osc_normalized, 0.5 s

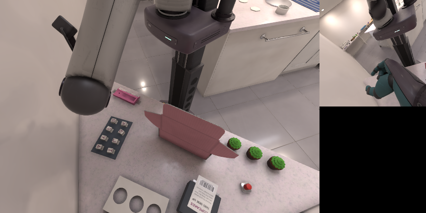R 455 52 409, 28 -89 -35, -95 -22 -21, 20, tips 15 22 124, 15 71 125, 6 43 74, -10 40 67, -22 39 60. Base. Camera 513 475 693, -36 -44 -82, -78 63 1

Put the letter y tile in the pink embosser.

[-0.060, 0.022, -0.164, 0.119, -0.448, -0.309, 1.00, 0.006, 0.034, -0.007, 0.008, -0.061, -0.007, 0.000, -0.001, -0.007, 0.000, 0.000, -0.006, 0.001, 0.003, -0.004, 0.000, 0.000, 0.000]
